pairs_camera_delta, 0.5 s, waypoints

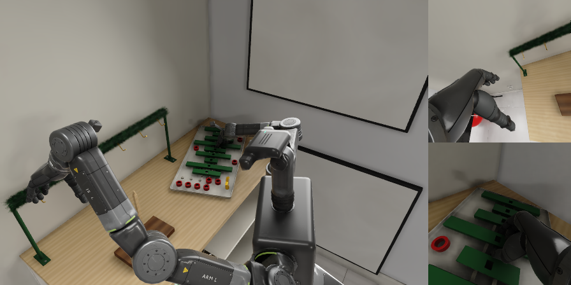R 19 11 1730, -40 69 60, 22 -57 79, 21, tips 15 22 125, 15 72 125, 6 43 75, -10 40 66, -22 39 60. L -387 137 772, 2 82 58, 98 11 -19, 96, tips 15 12 123, 21 -106 124, 4 -106 125, -13 -107 122, -28 -104 102. Base. Camera 1031, -2 -81 -58

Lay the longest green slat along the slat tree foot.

R: position x=-1 y=-5 z=-5 rotation rx=+0.0 ry=+0.5 rz=+0.2 grip=-8 thumb thumb_x=+0 thumb_y=+6 thumb_z=+0 index index_x=+0 index_y=-4 index_z=+1 middle middle_x=+0 middle_y=+0 middle_z=+0 ring ring_x=+0 ring_y=+0 ring_z=+0 little little_x=+0 little_y=+0 little_z=+0 | L: position x=+0 y=+0 z=-1 rotation rx=+0.1 ry=+0.0 rz=+0.0 | base forward=+0 left=+0 turn_left=+0.0
